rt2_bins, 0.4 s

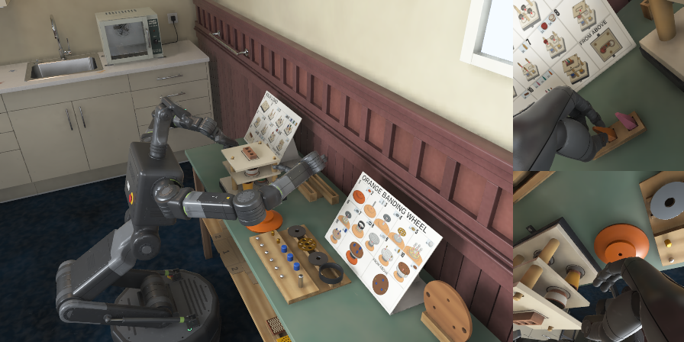R 514 -204 202, -43 90 -9, -7 -13 -99, 52, tips 15 13 124, 24 80 125, 6 81 125, -10 41 66, -22 39 59. L 481 261 52, 0 0 -100, -100 -1 0, 0, tips 14 -38 123, 17 -56 124, 6 -44 69, -10 -40 61, -21 -40 56. Base. Camera -83 -1591 1120, 30 81 -51, 93 -37 -4

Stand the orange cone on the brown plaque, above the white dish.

0 128 128 128 128 128 128 116 128 128 128 128 128 128 128 128 128 128 128 128 128 128 128 122 123 170 128 128 126 255 128 132 132 127 124 133 128 128 125 128 127 125 127 127 126 128 128 128
